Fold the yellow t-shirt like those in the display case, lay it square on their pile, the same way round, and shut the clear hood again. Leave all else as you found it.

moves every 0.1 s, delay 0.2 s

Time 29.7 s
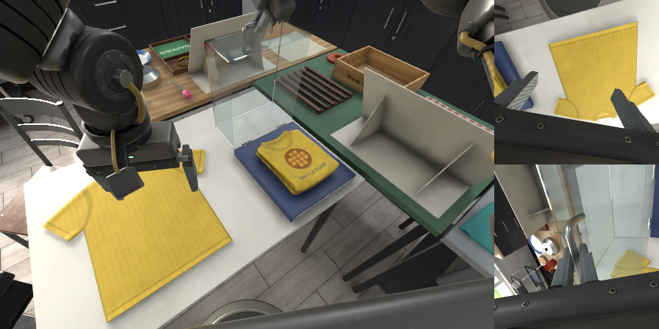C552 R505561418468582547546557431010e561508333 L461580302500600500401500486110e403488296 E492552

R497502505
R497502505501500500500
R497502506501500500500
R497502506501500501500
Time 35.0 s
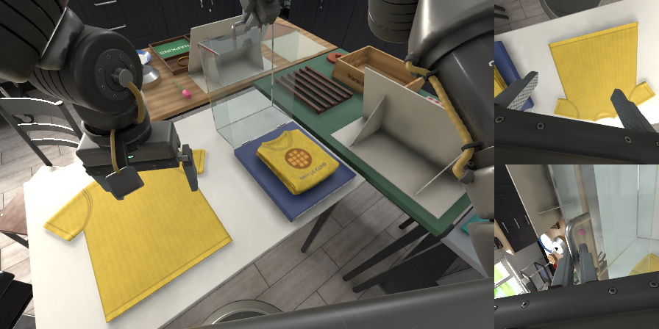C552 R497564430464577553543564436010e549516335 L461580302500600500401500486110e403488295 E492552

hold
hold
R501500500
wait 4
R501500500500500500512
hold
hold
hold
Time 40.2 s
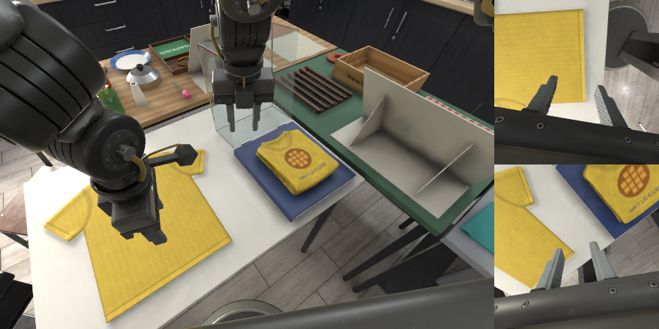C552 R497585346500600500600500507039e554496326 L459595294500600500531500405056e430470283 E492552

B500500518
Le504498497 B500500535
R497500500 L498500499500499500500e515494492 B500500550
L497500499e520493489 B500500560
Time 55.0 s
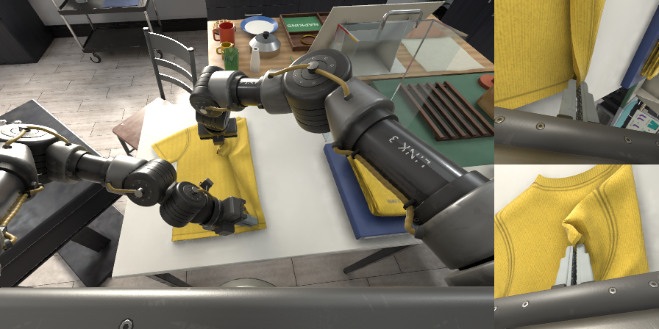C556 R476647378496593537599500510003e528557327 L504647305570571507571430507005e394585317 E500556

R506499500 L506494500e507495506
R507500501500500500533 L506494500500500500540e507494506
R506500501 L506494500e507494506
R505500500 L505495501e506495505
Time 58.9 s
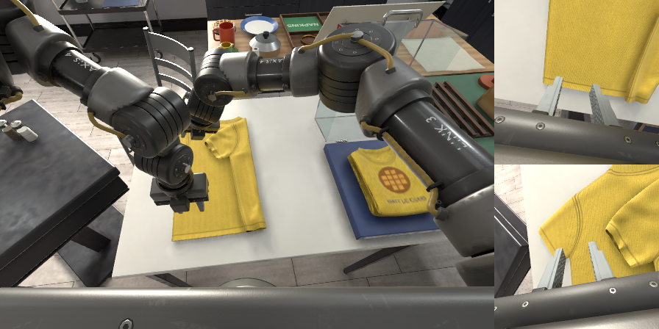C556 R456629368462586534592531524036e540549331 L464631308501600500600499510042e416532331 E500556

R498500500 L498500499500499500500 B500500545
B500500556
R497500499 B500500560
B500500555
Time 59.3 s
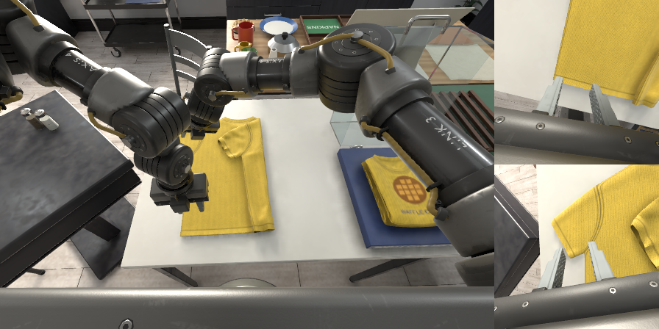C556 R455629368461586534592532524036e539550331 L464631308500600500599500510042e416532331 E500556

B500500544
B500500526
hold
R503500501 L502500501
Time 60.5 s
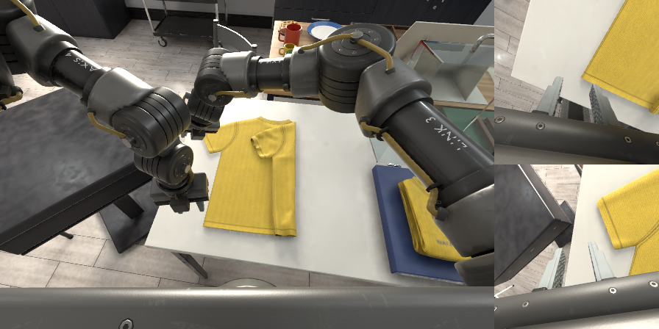C556 R456629368462586534592531524036e539550331 L464631308500600500599500511042e416532331 E500556

R527497501497506496500 L482499506500505500500
R535497500495508495500 L477499509500507500500
R543496498494511493500 L473498513500508500500
R548496495493512492500 L472498516500509501500
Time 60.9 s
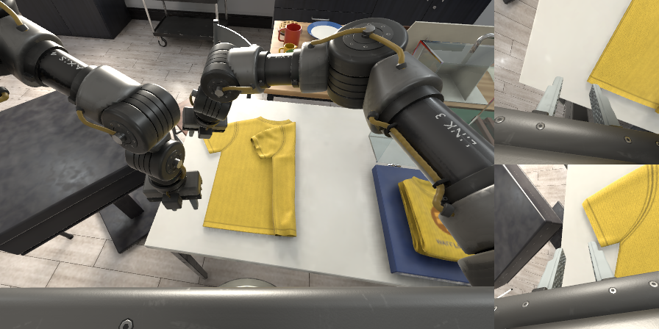C556 R464628368467588533594529517036e543548332 L459631310500600500600500505042e411532330 E500556

R548496491493513492500 L472498520500510501500
R546498487493512492500 L474498524500509500497
R541499480493510493500 L477498529500507500497
R537500473493507493500e515485500 L480498535500505500497e482496490
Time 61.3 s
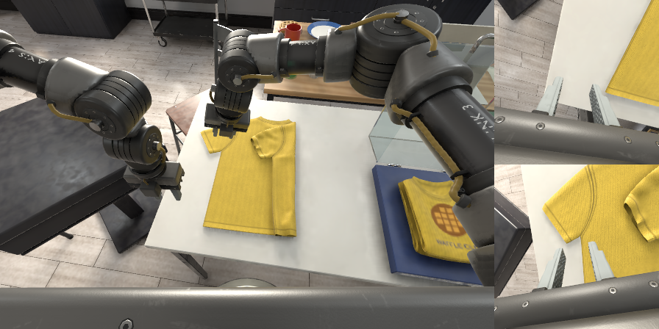C556 R483626365482594529598520498036e552544333 L447630318500600500600500492042e397532325 E500556

R531501466492504494500e511481500 L485499540500503500500e491496494
R526502461492502495500e508483499 L488499544e500498499
R519503456492501495500e504488499 L493499548
R513504454492501495500e495485498 L498500551
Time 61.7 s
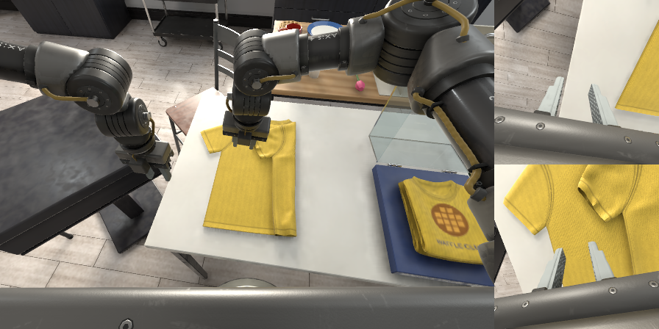C556 R498626354493598521599510488036e559539334 L440630333500600499599500485039e388531321 E500556

R506506453491501495500e488489498 L504501551
R499505454492501496500 L509501550
R491505456494500497500e479499498 L515501548
R485505460495500499500e474493496 L520502545
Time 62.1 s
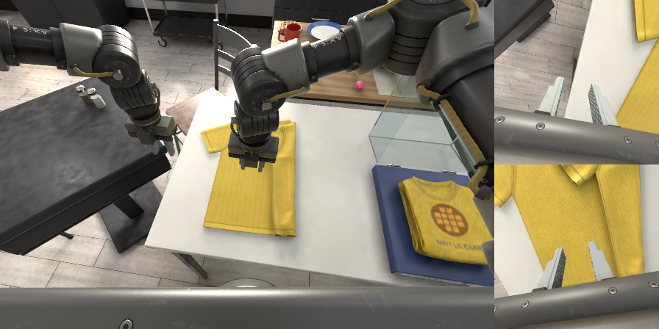C556 R502628335499599510599502485036e558534333 L439630354500600499599500485039e394531324 E500556

R479505465496500500500e470496495 L525503541
R475505469497500500500 L527504537
R473507473497500500500 L529506532
R473508478497500500500 L528507528
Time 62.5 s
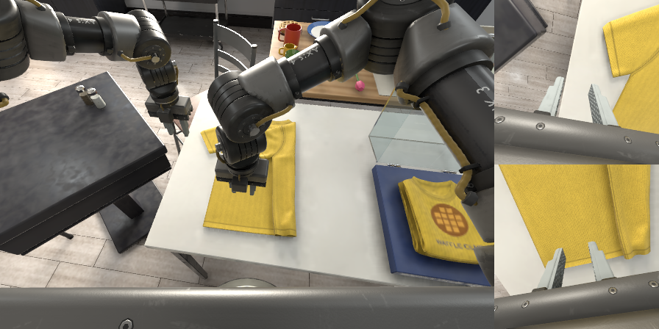C556 R495630319501600504599500485036e548533332 L448631373500600499599500485039e410534330 E500556

R475509482 L526509522
R477510486498500501500 L523510518
R481511490 L519512512
R484513494e486515496 L516513509
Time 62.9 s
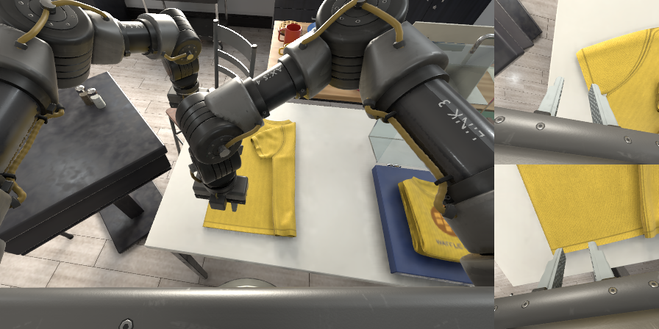C556 R484634310501600501599499485036e535537329 L459634384500600499599500485039e429540333 E500556

R487514497e489517497 L511515504
R490515499 L508515501
R493514501 L505514499
R495513501 L504512499
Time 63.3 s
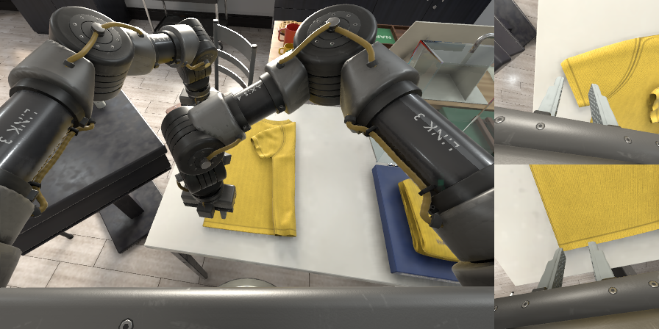C556 R478639308500600500599500485036e529543327 L465639387500600499599500485039e440546334 E500556

R497510501 L503510498
R498507501 L502507498
L501504499
hold
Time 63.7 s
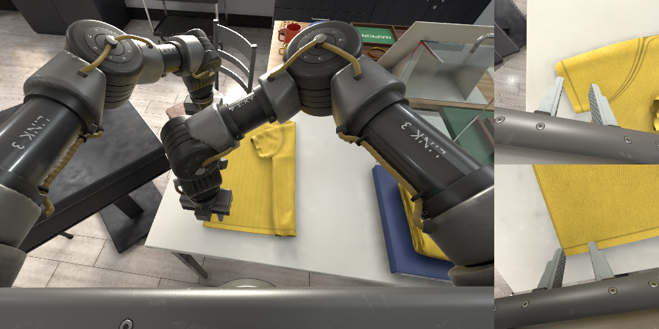C556 R476644308500600500599500485036e527547326 L466644386500600500599500485039e442550334 E500556

hold
hold
R501502500 L500502500
R501507500 L500506500
R501510499 L500510500
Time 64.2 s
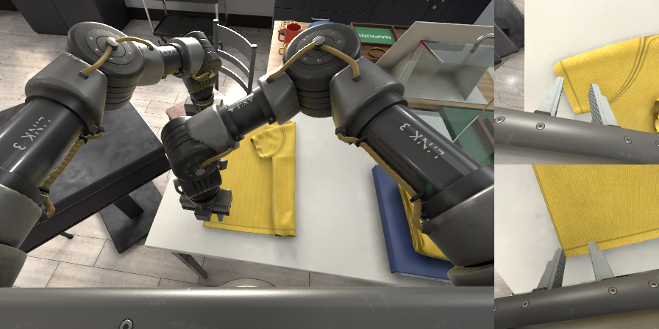C556 R476645309500600500599500485036e527548326 L466645386500600500599500485039e442551334 E500556

R501510499 L500511500
R500508500 L500509500
R500505500 L500506499
R500503500 L500503500
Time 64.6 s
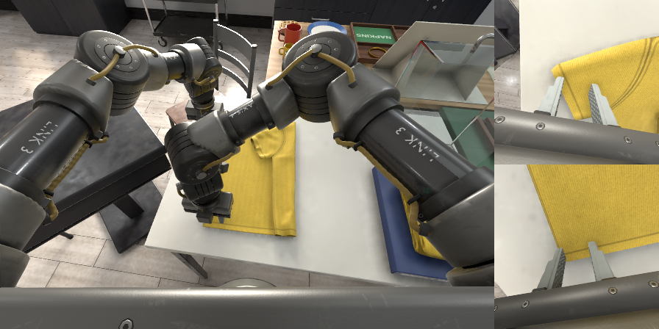C556 R476649308500600500599500485036e527551326 L466649386500600500599500485039e444554333 E500556

R500503500 L500503500
R500503500 L500503500
R500502500 L500503500
R500502499 L500503500
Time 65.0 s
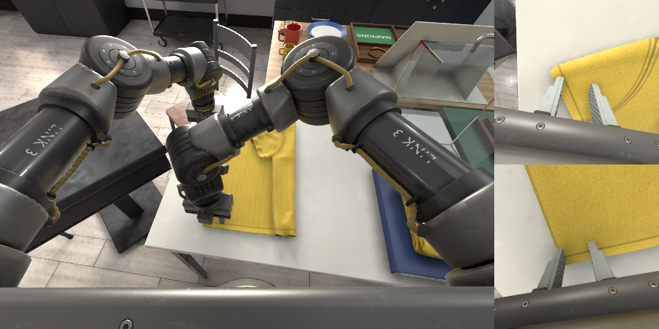C556 R476650309500600500599500485036e527552326 L466651386500600500599500485039e444555333 E500556

R500502499
R500503500 L500503500
R500503501
R500502500500500500497
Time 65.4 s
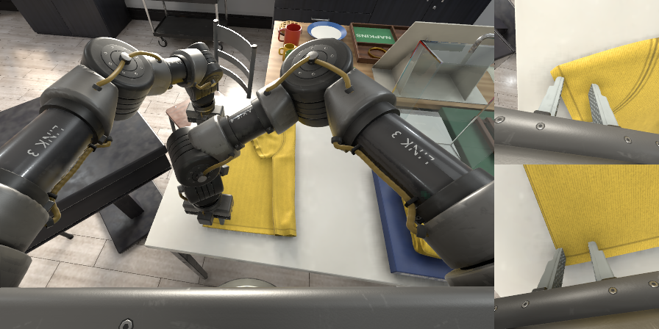C556 R476651309500600500599500485036e526553326 L466651386500600500599500485039e444556333 E500556

R500503500500500500496
R500503501500500500490
R500502501500500500503
hold
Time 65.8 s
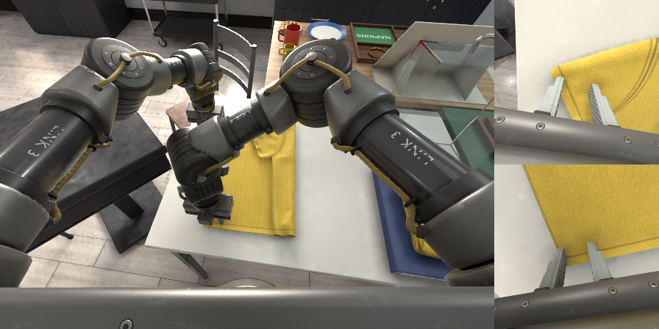C556 R476651309500600500599500485026e526553326 L466651387500600500599500485039e445556333 E500556

hold
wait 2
R500503500500500500494 L500503500500500500493
R501503500 L501503500
R502502500500500500490 L502503500500500500490
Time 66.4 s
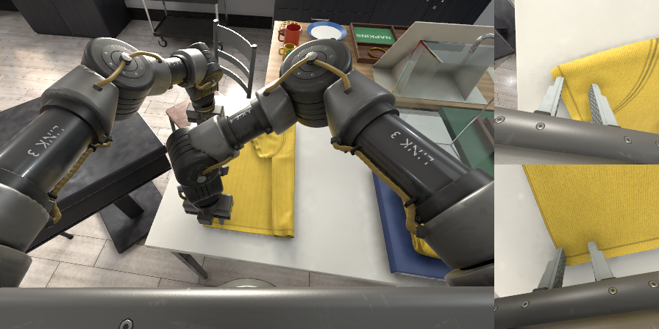C556 R476651309500600500599500485035e526553326 L466651387500600500599500485039e445556333 E500556

R503502500 L503503499
R503503500500500500494 L503503499500500500492
R504503500 L504504499
R504502500500500500495 L504503499500500500495
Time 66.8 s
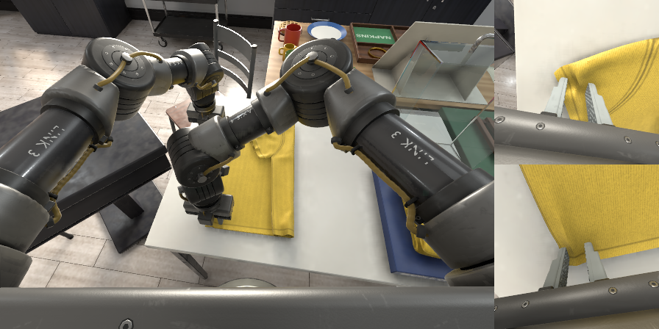C556 R477651309500600500599500485025e527553326 L467651386500600500599501485029e445556333 E500556

R504502500 L504503499
R503503500500500500495 L504504500499500500494
R503503500 L504503500
R504503500499500500495 L504503499500501499495
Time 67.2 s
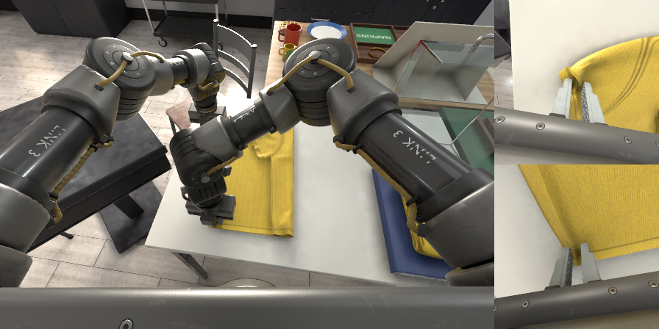C556 R478651308500600500599500485014e528553327 L468651386499600501599501486016e445556333 E500556

R504503500499500500495 L504504499500501500495
R503502500 L504504499500500500500
R503502500 L504503499
R503503501
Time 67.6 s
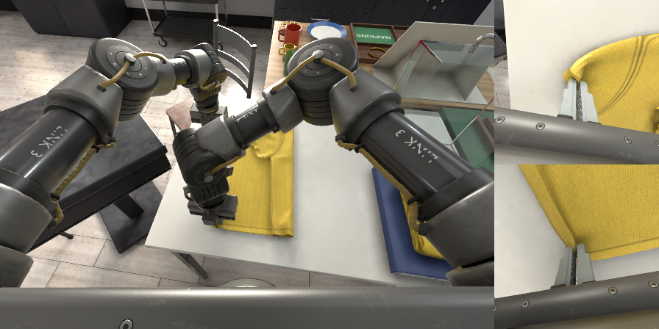C556 R479651308500600500599500485005e529553327 L469651386499600500599501485004e447556333 E500556

hold
L501504500
hold
hold
hold
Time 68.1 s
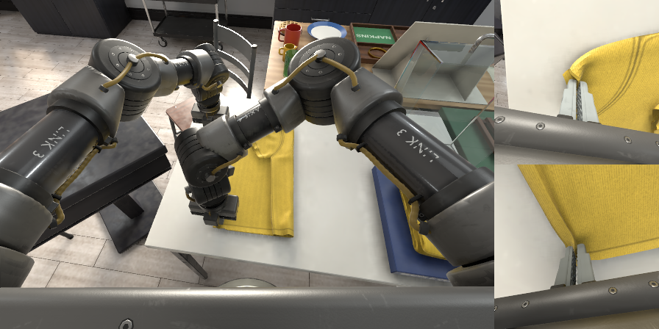C556 R479651308500600500599500485005e529553328 L470651386499600500599501485004e448556333 E500556

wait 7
R501501501500500500500 L501500500
R501500500501500501500 L502497500500500499500
R502498500501500503500 L502492500501500499500
R502495500501500505500 L502486500502500499500
R501494500501500506500 L504482499503500499500
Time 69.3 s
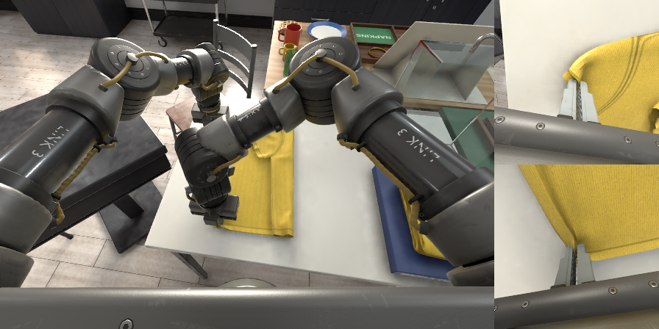C556 R480651308499600500599501485005e530553327 L471651386500600500599500485004e447556333 E500556

R502493499501500506500 L506481499503500499500
R503493499501500506500 L508481499503500500500
R504494500501500506500 L510483498503500500500
R504494499500500507500 L513484498503500499500
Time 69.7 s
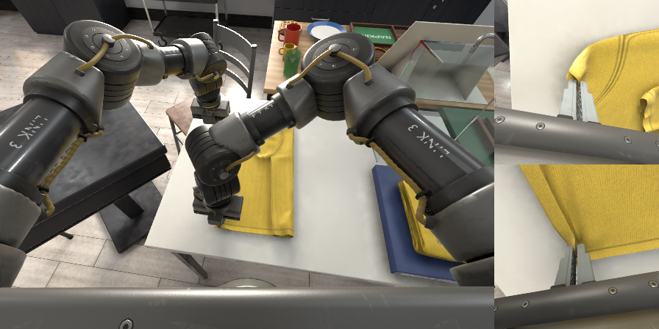C556 R480649308491600502599509485005e535552329 L472644385501600504599499485004e442549334 E500556

R504494499500500507500 L514484498503500499500
R505494499501500507500 L516485498503500500500
R506495499501500507500 L518486497503500500500
R506495499501500507500 L519487496503500499500
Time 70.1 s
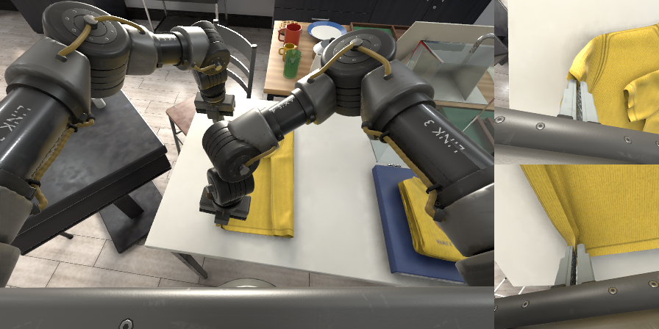C556 R482646308482598503597518485005e543552332 L477637385502600509599499485004e440544334 E500556

R506496499501500506500 L519489497503500499500
R507497499501500506500 L520492496503500499500
R507497498501500507500 L521493497503500500500
R508497498501500507500 L523494496503500500500
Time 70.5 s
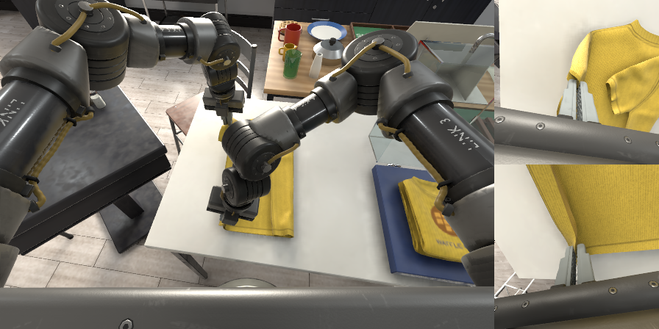C556 R484644307473596505595528486005e551553333 L485632383503599513599499485004e443540333 E500556

R508497499501500507500 L523495497504500499500
R508498499501500507500 L523497496504500499500
R506499499501500506500 L522499496503500500500
R506500499501500506500 L522501496503500500500
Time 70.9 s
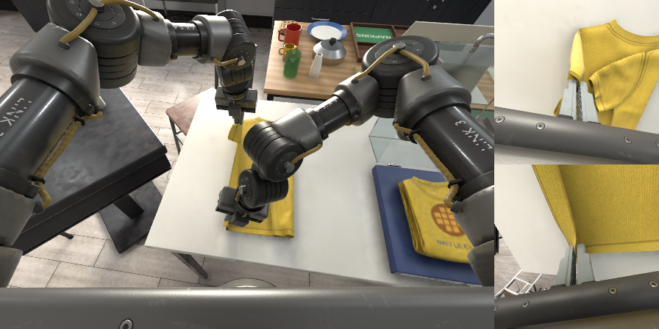C556 R487643307464593506592537486005e561556334 L494629382503598518599499485004e447539333 E500556

R507501499501500507500 L522502497503500499500
R507501499501500507500 L521504497503500499500
R507501499501500507500 L520506497503500499500
R506502498500499507500 L519508496504500500500
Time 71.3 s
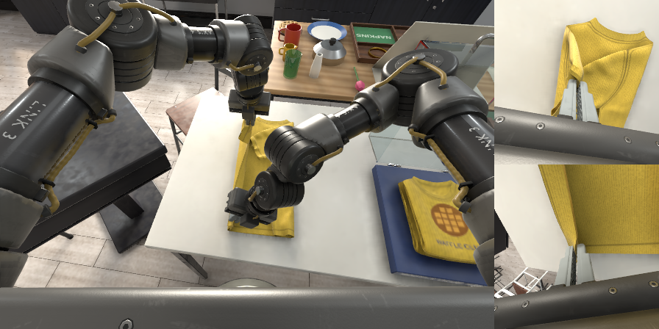C556 R490643306455589507588545487004e572561333 L503629380504597522599500485004e454540332 E500556

R505502499501500507500 L517509497504500500500
R505502499501500507490e527516490 L517510497503500499500
R505503499501500507500 L515511498503500499500
R504503499501500507500 L513512497504500499500
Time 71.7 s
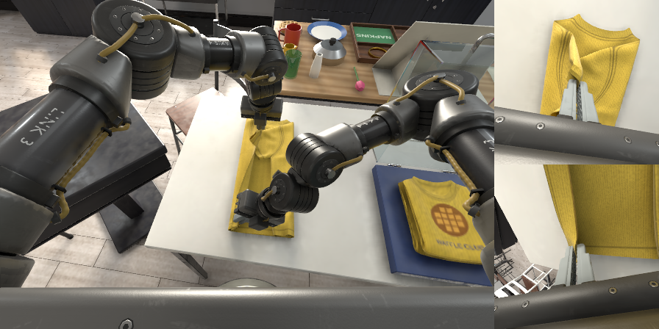C556 R493643306447584508583554488004e584568330 L511632379504596527599500485004e460543330 E500556

R503503499501500507500 L511513498504500500500
R503504499501500507500 L509514498503500500500
R503504499501500507500 L507515499503500499500
R502504500501500506500 L505514499503500499500
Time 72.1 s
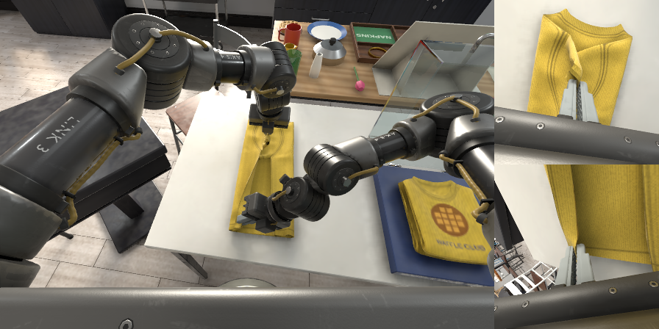C556 R494644306440579509579561489004e595575324 L516637378505595531599499486004e464547329 E500556

R501503500501500506500 L503511499503501500500
R500503500 L502509499
R500502500500500503500 L501506500501500499500e498510501
R500501500500500502500 L500503500
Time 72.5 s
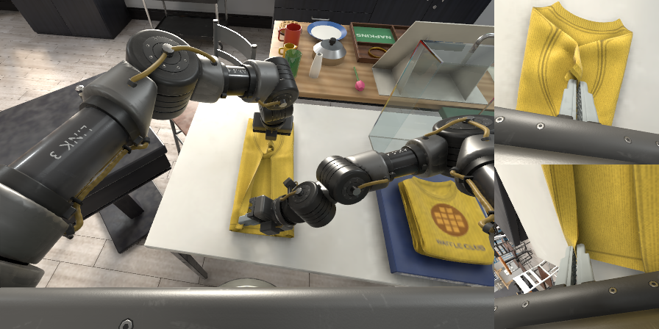C556 R495646306432573510572568490004e603582318 L519643378505593535599500485004e466551328 E500556

hold
hold
hold
hold
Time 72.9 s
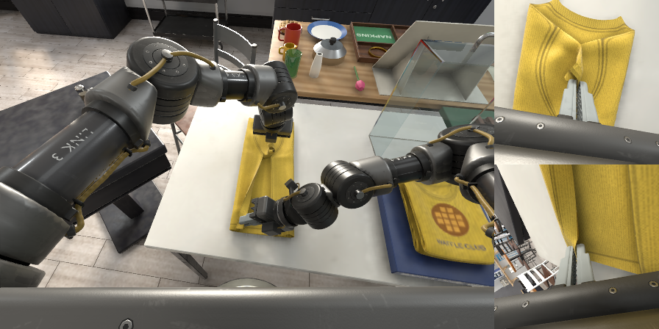C556 R496646306430571510570570490004e605584316 L519644378506593536599499485004e465553328 E500556

L500500500
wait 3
R497497500500500500511 L498500500500500501513
R495495500500500500525 L496500500500500501529
R494494501 L494500501
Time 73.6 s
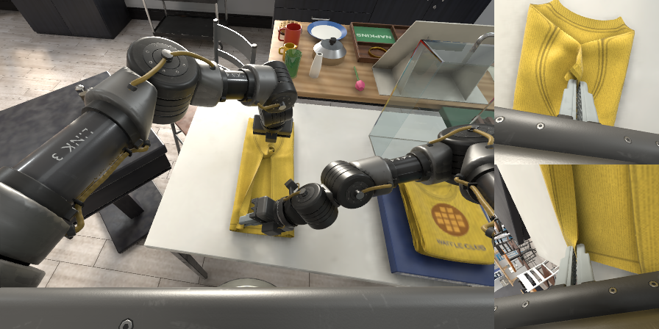C556 R496646306430571510570570490004e605584316 L519644378506593536599499485004e465553328 E500556

R494495501500500500519 L493500501500500500540
R494494500 L494500501
R495495500 L495500500
R497496501
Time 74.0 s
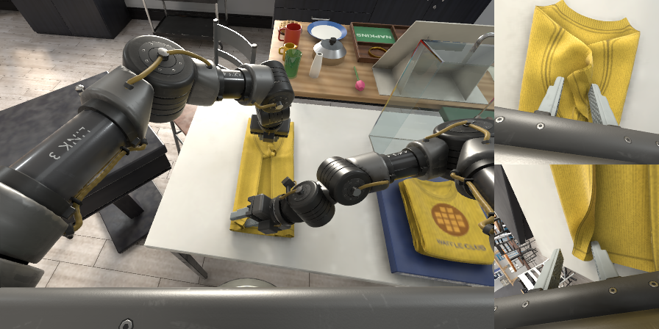C556 R493644306430571510570570490043e603583318 L517645378505593536599500485046e464553329 E500556

L499499500
hold
L500500500
hold
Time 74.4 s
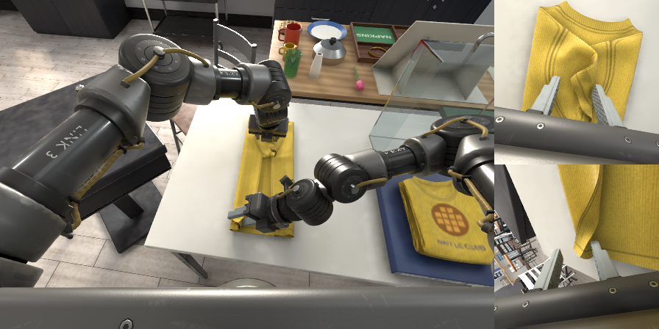C556 R492643306430571510570570490043e601582319 L516644378506593536599500485050e463553329 E500556

hold
R502501499500500498500 L503500500501500499500
R505501498499500495500 L506499499501501498500
R509501498499500491500 L510499498501501496500
R512501498498500488500 L512498499501501495500
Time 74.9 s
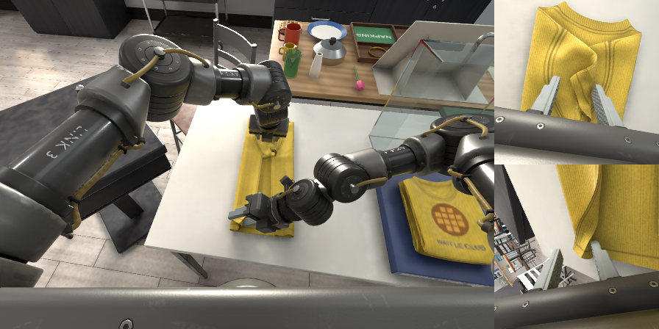C556 R493643306432572510572569490043e601581320 L517644378506593537599499485050e463553329 E500556

R515501497497500485500 L515499498501502495500
R517501497497500483500 L517498498502503494500
R520502497498500482500e459456519 L519499497502503493500
R521502497498500481500e458459516 L518499498501503492497
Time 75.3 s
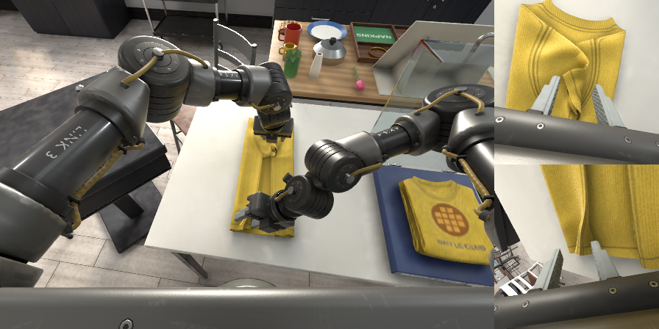C556 R498643305445583508583555488043e593571326 L523644377513592538598493482050e462554329 E500556

R521501497497500480500 L518499497501504491500
R522501497497500480500 L517499497501505490500
R522498497497500482500 L518498497501505490500
R521495497498500484500 L518497497501505490500
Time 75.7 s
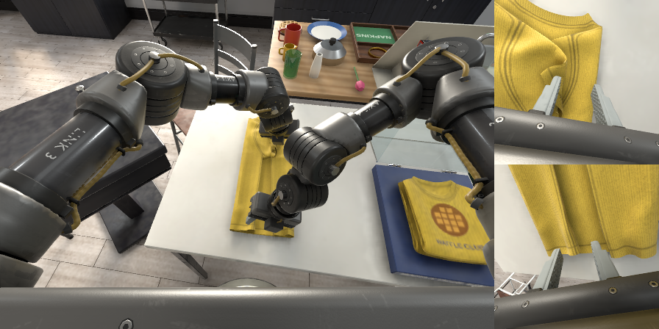C556 R507644304469595505594531486043e577555333 L530644376526589539596482477047e460556330 E500556

R520492497498500487500 L518496496501505490500
R518490496498500489500 L517496495500505490500
R519488496498500490500 L515494495500504491497
R519487497499500491500 L513490494500503494500
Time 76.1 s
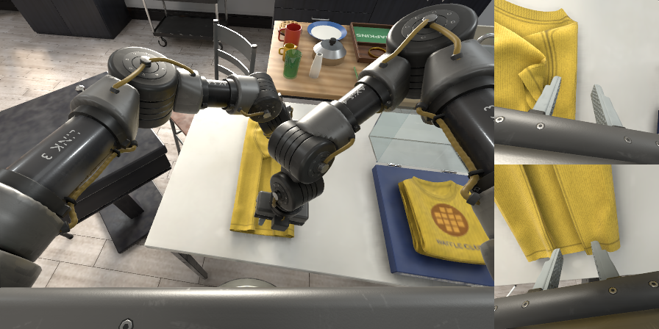C556 R515642303488599502598512485043e566545334 L537643375539584538591471471047e456558331 E500556

R521484497499500494500 L505482491499500500500
R524483496 L497475488498498505500
R524484495e520481497 L494473487498497507500
R520486496 L495477489498497506500
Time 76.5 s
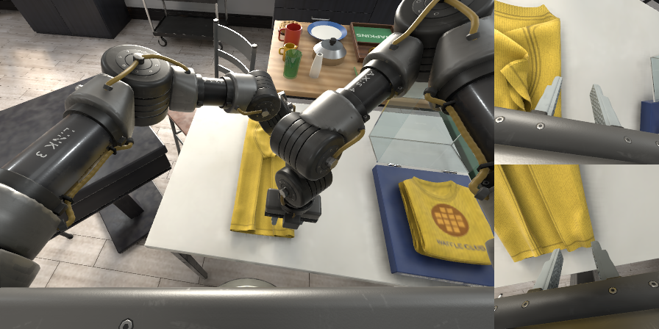C556 R523637301500600500599500485043e565537333 L542639372547581535587464468044e454557331 E500556

R515489498 L495482492498498505500
R510493499 L496488495498498504500
R505496499 L498494497
hold
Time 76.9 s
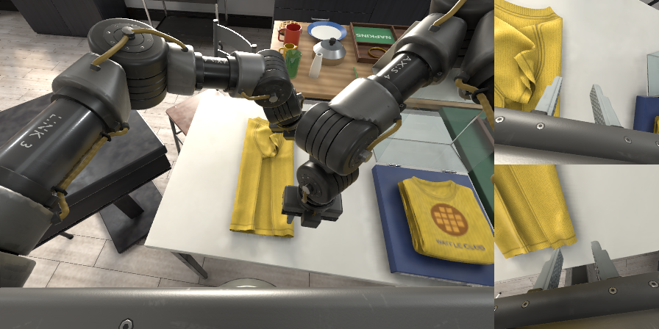C556 R532631300500600500599500485043e572531332 L539628368538586535592471473044e455548332 E500556

R500500500
hold
B500500499
B500500489
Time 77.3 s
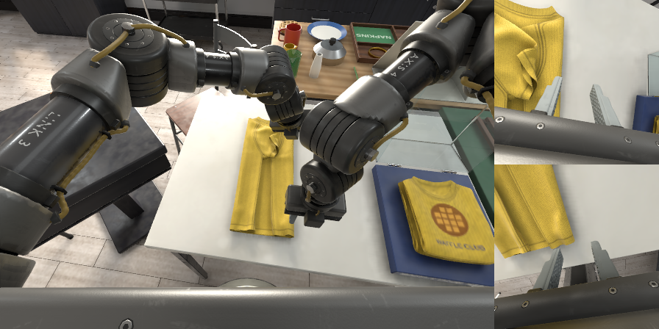C556 R532630300500600500599500485043e574530332 L539627367537587534592471474044e456547331 E500556

B500500472
L502500499 B500500459
R503500499 B500500459
R502500499 B500500472
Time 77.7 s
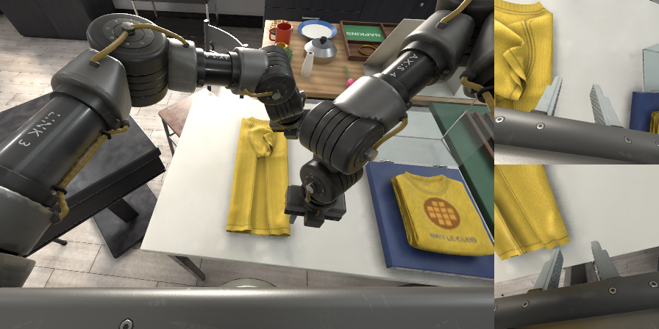C556 R533630300500600500599500485043e574530332 L539627367537586534592471474044e457547331 E500556

hold
L496499501
L496499501
R499500500
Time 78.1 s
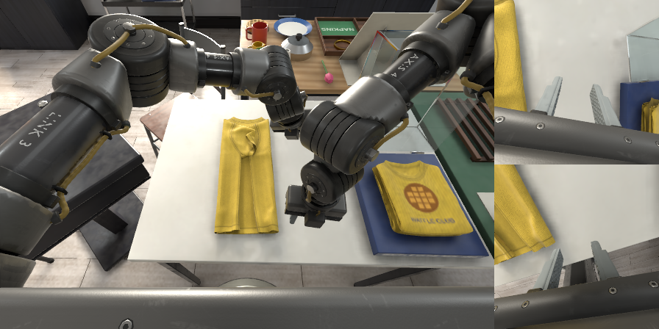C556 R532630300500600500599500485043e573530332 L539628367536587534592472474044e456547331 E500556

R501500500
hold
hold
hold
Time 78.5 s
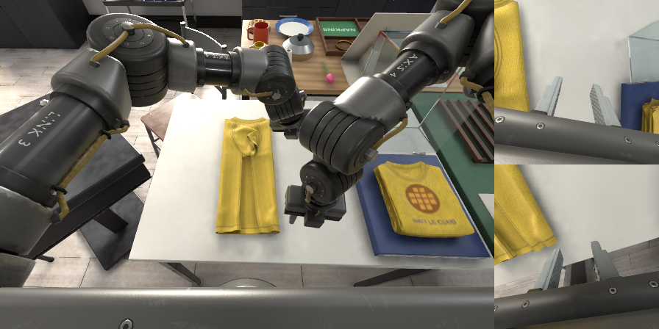C556 R532630300500600500599500485043e573530332 L539627367536587534592472474044e456547331 E500556

L490500504499499501503
L479501509498497502509
L465503515496495502500
L454504518495494503508
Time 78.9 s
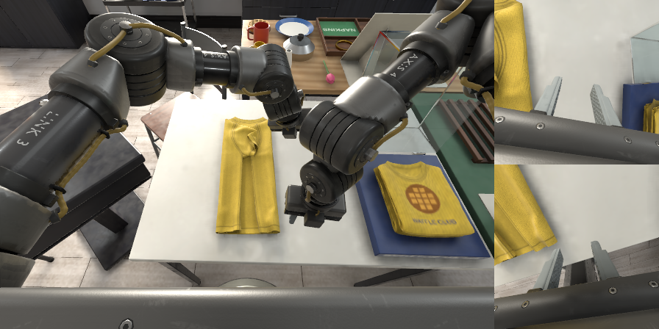C556 R533630300500600500599500485043e574530332 L537627368536587534592472474044e456547331 E500556

L447507521494492504500
L449509521494492505500
L458513517494494506500
L468516513494497505500
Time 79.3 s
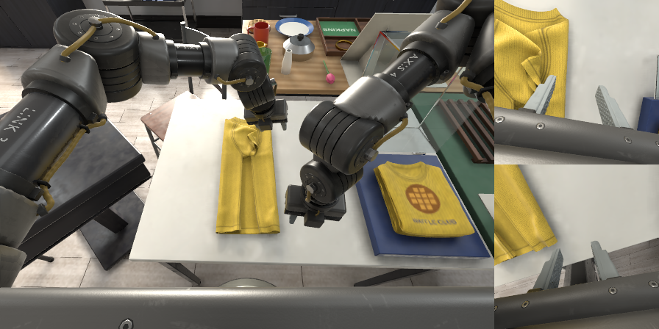C556 R533630300500600500599500485043e574530332 L517630376528591531596475486061e445546333 E500556

L478518508494498505500
L485518505494499505500
L493517503
L497516502498500501500
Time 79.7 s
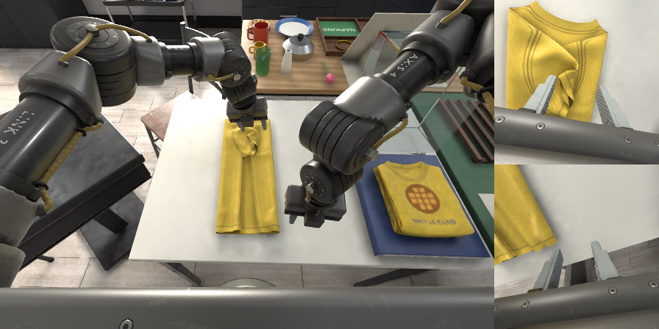C556 R533630300500600500599500485043e574530332 L505636381520595523598481493061e442549334 E500556

L501513501
L502510500
L501507500
L501505500500500500500
